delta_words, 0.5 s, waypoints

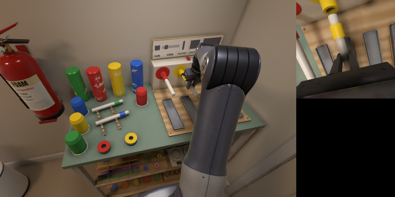R 235 502 615, -3 98 18, 98 -1 21, 20. Base. Head -12 44. Camera 637, 0 70 72, 100 0 0

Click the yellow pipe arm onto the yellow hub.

R left 4 away 14 close 20 B500500500
